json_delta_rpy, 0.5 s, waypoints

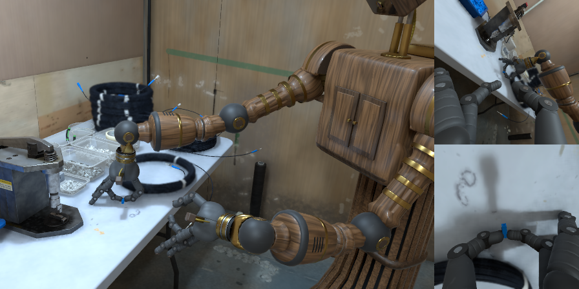R 748 -316 750, 7 -2 -100, 94 -33 8, 3, tips 0 -14 128, 23 91 139, 0 7 131, -23 91 139. L 681 -7 879, 46 -87 -18, -45 -40 80, 18, tips 0 19 145, 23 -100 132, 0 -17 146, -23 -100 132. Camera 964 752 1381, -42 -83 -36, -90 42 7

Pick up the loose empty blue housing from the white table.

{"right": {"position": {"x": -0.8, "y": 0.3, "z": 15.2}, "rotation": {"roll": 0.1, "pitch": 0.3, "yaw": -0.1}, "grip": 0.00, "thumb": {"thumb_x": 0.0, "thumb_y": 6.4, "thumb_z": -2.7}, "index": {"index_x": 0.0, "index_y": -6.1, "index_z": 3.5}, "middle": {"middle_x": 0.0, "middle_y": -9.8, "middle_z": -5.8}, "ring": {"ring_x": 0.0, "ring_y": -6.1, "ring_z": 3.5}}, "left": {"position": {"x": 4.2, "y": -5.1, "z": -0.9}, "thumb": {"thumb_x": 0.0, "thumb_y": 0.0, "thumb_z": -0.1}, "index": {"index_x": 0.0, "index_y": -4.0, "index_z": -4.0}, "middle": {"middle_x": 0.0, "middle_y": 0.0, "middle_z": 0.5}, "ring": {"ring_x": 0.0, "ring_y": -4.0, "ring_z": -4.0}}}
